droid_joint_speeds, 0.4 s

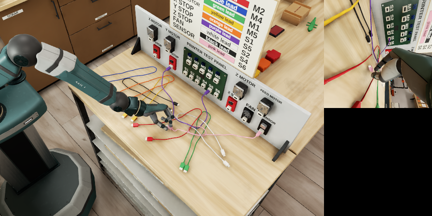R joints -48 45 96 -21 -45, 540 512 28, 63 7 -77, 12 97 19, 0, tips 15 36 124, 16 58 126, 6 44 74. Torso joints 610. Base. Camera 1023 33 1009, -45 42 -78, 69 73 -1

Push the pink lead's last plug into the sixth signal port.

[0.00, 0.03, -0.01, -0.02, 0.00, 1.00, 0.000, 0.000, 0.000, 0.000, 0.000, 0.000, 0.000, 0.000, 0.000, 0.000, 0.000, 0.000, 0.000]
